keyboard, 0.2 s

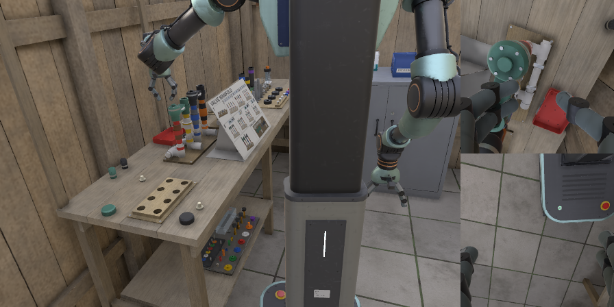R 475 702 966, 0 100 0, -99 0 11, 126, tips 0 -75 146, 12 74 147, -12 74 147. L -314 381 1399, 4 100 2, -99 4 10, 40, tips 0 29 145, 12 -28 146, -12 -28 147. Base. Camera 1451, -3 43 90, 100 8 0

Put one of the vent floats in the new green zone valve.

L> a33 f21 s23 i2 q11 l1
